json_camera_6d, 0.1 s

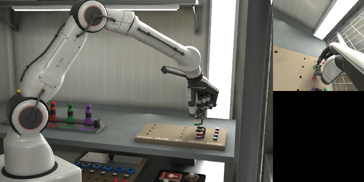R 251 110 1491, -1 98 19, 58 -15 80, 0, tips 24 51 155, 27 80 157, 9 63 89, -14 60 80, -31 59 72. Base. Camera 472, 1 -98 -19
{"arm": {"position": [0.251, 0.110, 1.491], "rotation": [-0.812, -0.117, 0.572, 0.583, -0.149, 0.798], "gripper": 0.000, "thumb": [0.024, 0.051, 0.155], "index": [0.027, 0.080, 0.157], "middle": [0.009, 0.063, 0.089], "ring": [-0.014, 0.060, 0.080], "little": [-0.031, 0.059, 0.072]}, "base": [0.000, 0.000, 0.000]}

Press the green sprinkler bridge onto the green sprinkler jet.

{"arm": {"position": [0.206, 0.091, 1.499], "rotation": [-0.813, -0.115, 0.570, 0.582, -0.147, 0.800], "gripper": 0.000, "thumb": [0.026, 0.061, 0.151], "index": [0.028, 0.071, 0.153], "middle": [0.009, 0.064, 0.089], "ring": [-0.014, 0.061, 0.079], "little": [-0.030, 0.059, 0.073]}, "base": [0.000, 0.000, 0.000]}
